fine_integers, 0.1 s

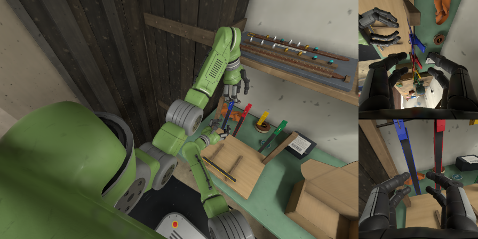R 612 147 180, 98 -15 -16, -17 -97 -15, 33, tips 18 -25 147, 18 24 147, -18 24 147, -18 -25 147. L 665 139 358, 17 -39 -91, 97 -7 22, 46, tips 19 31 147, 18 -31 146, -18 -30 147, -18 30 147. Base. Camera 103 42 788, 51 40 -76, 61 -79 -1
61154,14708,18035,-23643,3646,-20350,3286,1842,-2483,14691,1842,2402,14670,-1842,2446,14721,-1842,-2465,14735,66462,13868,35848,20308,18072,-1803,4623,1872,3101,14663,1842,-3121,14628,-1842,-3032,14672,-1842,3039,14673,0,0,0

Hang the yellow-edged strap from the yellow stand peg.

59247,14100,17816,-24270,5786,-19043,3360,1842,-2458,14686,1842,2495,14666,-1842,2465,14712,-1842,-2478,14728,66099,12527,36982,20318,18055,-1803,4690,1871,3111,14661,1842,-3133,14621,-1842,-3064,14640,-1842,3071,14641,-16,-5,4
